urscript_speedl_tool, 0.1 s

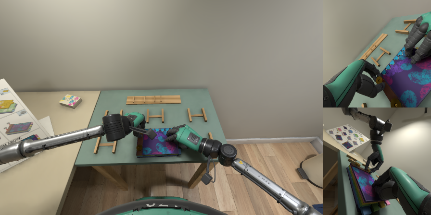R 33 529 265, -55 76 36, -65 -66 38, 0, tips 14 50 121, 23 52 126, 3 53 127, -13 47 122, -27 49 109. L -94 520 299, -1 100 1, -23 0 -97, 14, tips 22 -30 124, 23 -61 125, 5 -56 124, -10 -42 56, -22 -42 51. Base. Head 0 48. Camera 566, 0 77 64, 100 0 0

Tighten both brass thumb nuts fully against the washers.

speedl(in_tool([0.000, 0.000, 0.000, 0.00, 0.00, 0.00]), a=5) # right
rq_move(255) # right
set_thumb([0.000, 0.000, 0.000]) # right
set_index([0.000, 0.000, 0.000]) # right
set_middle([0.000, 0.000, 0.000]) # right
set_ring([0.000, 0.000, 0.000]) # right
set_little([0.000, 0.000, 0.000]) # right
speedl(in_tool([-0.003, -0.002, -0.001, 0.04, 0.01, 0.33]), a=5) # left
rq_move(255) # left
set_thumb([0.000, 0.000, 0.000]) # left
set_index([0.000, 0.000, 0.000]) # left
set_middle([0.000, 0.000, 0.000]) # left
set_ring([0.000, 0.000, 0.000]) # left
set_little([0.000, 0.000, 0.000]) # left
set_base([0.000, 0.000, 0.00])
set_head([0.00, 0.00])
